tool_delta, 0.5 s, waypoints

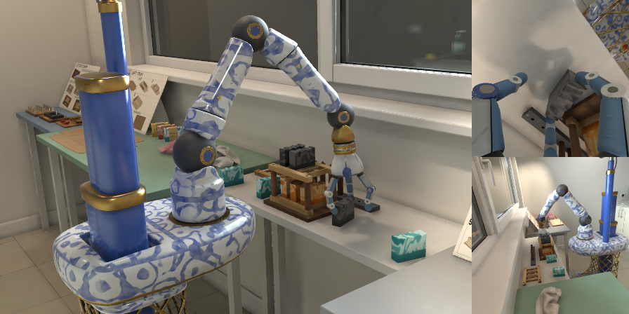R 290 570 1463, 10 99 -9, -76 13 64, 88, tips 0 -50 147, 45 27 147, -46 27 147. Base. Camera 627, -1 27 96, 100 5 0

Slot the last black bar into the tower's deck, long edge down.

R500496447500502504484t500500500i491498499m509497499 B500500500
